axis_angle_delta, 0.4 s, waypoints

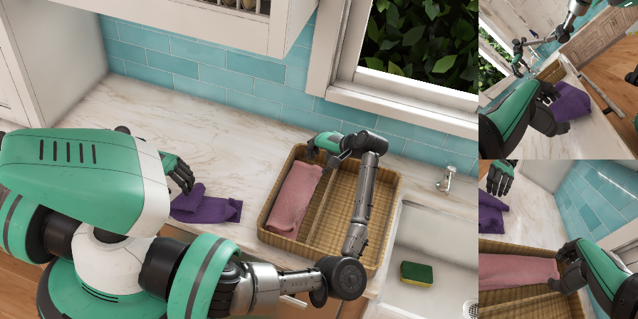R 563 -299 1064, 9 15 -99, 48 86 17, 44, tips 15 17 124, 21 77 125, 4 76 126, -12 77 121, -27 78 109. L 386 62 963, -1 -44 -90, 3 90 -44, 56, tips 15 -11 124, 21 -82 125, 4 -82 125, -13 -82 122, -27 -85 109. Base. Camera -384 -431 2030, 65 25 -72, 39 -92 2

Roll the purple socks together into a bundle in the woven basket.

right position: 0.0 0.0 0.0; thumb: 0.0 0.0 0.0; index: 0.0 0.1 0.0; middle: 0.0 0.0 0.0; ring: 0.0 0.0 0.0; little: 0.0 0.0 0.0
left position: 0.5 -0.2 -1.9; rotation: -0.01 0.01 -1.00 2.8; gripper: 5.5; thumb: 0.0 -0.2 0.0; index: 0.0 0.2 0.0; middle: 0.0 0.1 0.0; ring: 0.0 0.1 0.0; little: 0.0 0.1 0.0
base: 0.0 0.0 0.0
